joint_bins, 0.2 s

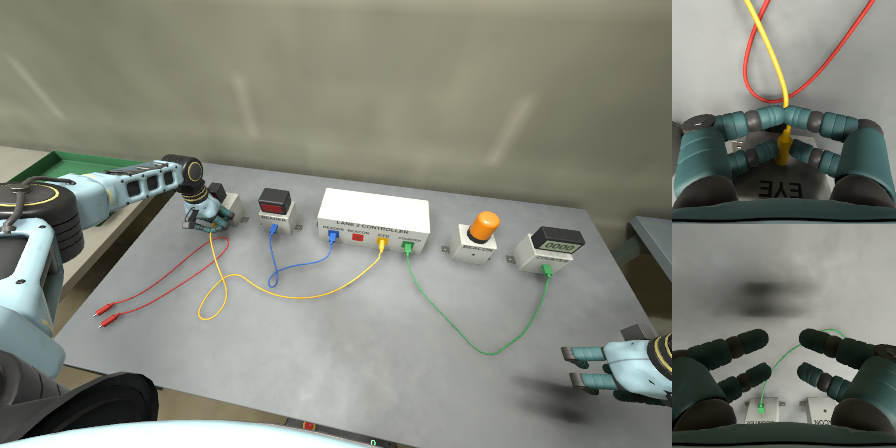R joints 63 109 -82 137 82 -72 -61, 284 -387 141, 0 0 -100, 0 100 0, 24, tips 19 -20 109, 19 20 109, -19 20 109, -19 -20 109. L joints 78 53 -108 55 100 -64 -81, 525 465 31, -1 0 -100, -15 99 0, 0, tips 19 6 107, 19 -6 108, -19 -11 108, -19 12 108. Torso joints 792. Base. Head 12 50. Camera 130 16 637, 62 13 -77, 20 -98 0

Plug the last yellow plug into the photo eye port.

128 128 128 128 128 128 128 53 128 128 128 128 128 128 128 128 128 128 128 128 128 127 128 127 128 128 128 42 128 142 134 128 110 137 128 112 138 128 144 138 128 128 128 128 128 128
